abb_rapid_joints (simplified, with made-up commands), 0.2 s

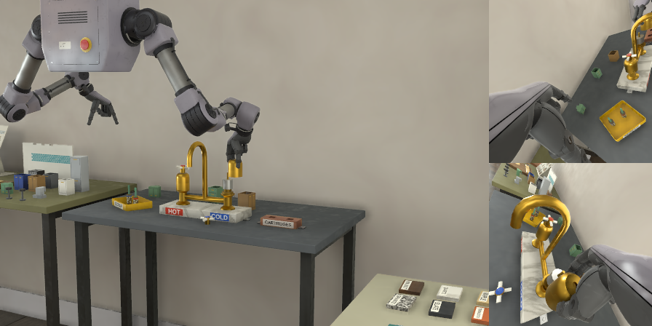R joints -8 32 110 55 -69 -40, 407 -332 223, 0 0 -100, 67 75 0, 47, tips 14 15 124, 23 76 125, 5 77 125, -12 42 56, -28 40 51. L joints -6 36 132 45 -80 -5, 414 304 358, 0 0 -100, -85 53 0, 71, tips 15 12 123, 26 -105 125, 5 -44 74, -11 -40 66, -27 -38 59. Torso joints 713. Base. Camera -1670 -1419 561, 88 45 -14, 45 -89 0
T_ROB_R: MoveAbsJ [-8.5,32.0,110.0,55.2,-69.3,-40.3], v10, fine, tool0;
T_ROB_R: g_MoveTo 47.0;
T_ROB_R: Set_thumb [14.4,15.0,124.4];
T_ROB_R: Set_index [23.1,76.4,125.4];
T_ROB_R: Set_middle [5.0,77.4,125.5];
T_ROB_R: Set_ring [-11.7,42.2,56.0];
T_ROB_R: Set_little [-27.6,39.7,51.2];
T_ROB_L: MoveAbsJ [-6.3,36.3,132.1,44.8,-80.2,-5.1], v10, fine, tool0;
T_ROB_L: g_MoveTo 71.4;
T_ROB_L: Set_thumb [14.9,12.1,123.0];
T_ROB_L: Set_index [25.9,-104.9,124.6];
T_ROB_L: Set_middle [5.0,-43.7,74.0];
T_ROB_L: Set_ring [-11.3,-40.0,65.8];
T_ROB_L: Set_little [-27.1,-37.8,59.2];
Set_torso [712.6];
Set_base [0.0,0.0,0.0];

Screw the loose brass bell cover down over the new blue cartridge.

T_ROB_R: MoveAbsJ [-3.9,30.2,108.8,54.0,-73.1,-39.6], v150, fine, tool0;
T_ROB_R: g_MoveTo 32.0;
T_ROB_R: Set_thumb [16.8,41.6,118.8];
T_ROB_R: Set_index [22.2,62.9,123.2];
T_ROB_R: Set_middle [5.0,63.7,122.0];
T_ROB_R: Set_ring [-11.6,42.1,56.0];
T_ROB_R: Set_little [-27.4,39.7,51.1];
T_ROB_L: MoveAbsJ [-6.3,36.3,132.1,44.9,-80.1,-5.1], v10, fine, tool0;
T_ROB_L: Set_thumb [15.0,12.7,123.4];
T_ROB_L: Set_index [26.1,-104.9,124.9];
T_ROB_L: Set_middle [5.0,-43.3,73.9];
T_ROB_L: Set_ring [-11.4,-40.0,65.9];
T_ROB_L: Set_little [-27.4,-37.7,59.3];
Set_base [-0.1,0.0,0.0];
